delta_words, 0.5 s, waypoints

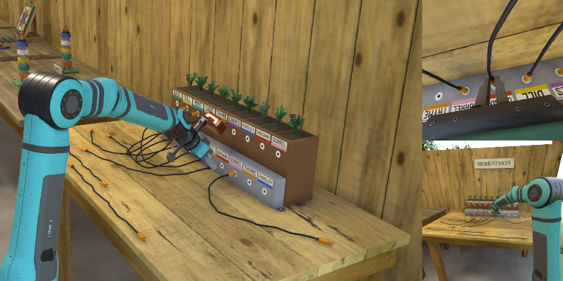R 34 677 1709, 56 76 35, -53 0 85, 12. Base. Camera 1547, 2 32 95, 100 -5 0

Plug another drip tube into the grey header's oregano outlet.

R right 5 up 1 away 3 tipaway 0 close 12
